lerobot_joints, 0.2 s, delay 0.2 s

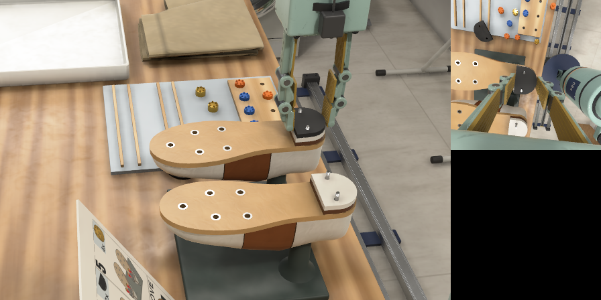R joints 13 6 131 -1 45 77, 476 -105 1066, -3 -1 -100, -100 -1 3, 54. Torso joints 45. Base. Camera 818 809 1737, -17 -77 -62, -98 18 5
{"j1.pos": 12.9, "j2.pos": 5.9, "j3.pos": 130.7, "j4.pos": -0.9, "j5.pos": 44.9, "j6.pos": 77.4, "grip.pos": 31, "t1.pos": 44.7, "forward.pos": 0.0, "left.pos": 0.0, "turn_left.pos": 0.0}

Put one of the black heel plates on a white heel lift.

{"j1.pos": 12.6, "j2.pos": 5.5, "j3.pos": 131.4, "j4.pos": -1.1, "j5.pos": 44.0, "j6.pos": 76.8, "grip.pos": 26, "t1.pos": 44.5, "forward.pos": 0.0, "left.pos": -0.1, "turn_left.pos": 0.0}
